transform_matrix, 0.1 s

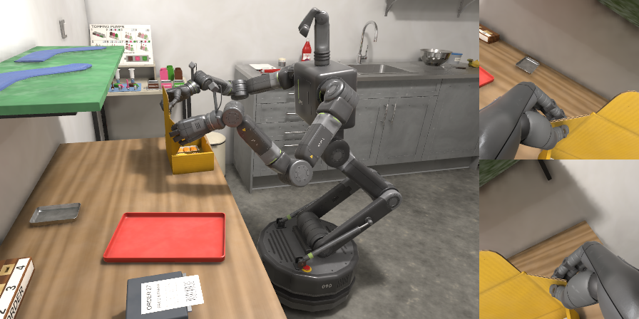R 678 -60 184, 31 83 -45, 93 -37 -4, 0, tips 15 38 124, 20 51 125, 3 52 125, -13 53 122, -28 48 109. L 650 229 185, 47 -75 -45, -83 -55 5, 0, tips 15 -38 124, 21 -51 125, 5 -52 124, -13 -53 122, -28 -51 109. Base. Camera 656 1373 595, -18 -89 -42, -98 19 2
right matrix: 0.205 0.928 0.310 0.678 0.408 -0.369 0.835 -0.060 0.889 -0.044 -0.455 0.184; gripper: 0.000; thumb: 0.015 0.038 0.124; index: 0.020 0.051 0.125; middle: 0.003 0.052 0.125; ring: -0.013 0.053 0.122; little: -0.028 0.048 0.109
left matrix: 0.287 -0.833 0.474 0.650 -0.355 -0.552 -0.755 0.229 0.890 0.048 -0.454 0.185; gripper: 0.000; thumb: 0.015 -0.038 0.124; index: 0.021 -0.051 0.125; middle: 0.005 -0.052 0.124; ring: -0.013 -0.053 0.122; little: -0.028 -0.051 0.109
base: 0.000 0.000 0.000

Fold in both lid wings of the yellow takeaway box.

right matrix: 0.326 0.843 0.427 0.666 0.324 -0.524 0.788 -0.050 0.888 -0.118 -0.444 0.182; thumb: 0.016 0.050 0.120; index: 0.020 0.046 0.123; middle: 0.004 0.047 0.123; ring: -0.012 0.049 0.121; little: -0.028 0.049 0.109
left matrix: 0.383 -0.720 0.578 0.640 -0.248 -0.683 -0.687 0.216 0.890 0.120 -0.440 0.184; gripper: 0.001; thumb: 0.016 -0.049 0.120; index: 0.020 -0.044 0.123; middle: 0.004 -0.051 0.124; ring: -0.012 -0.050 0.121; little: -0.028 -0.049 0.109
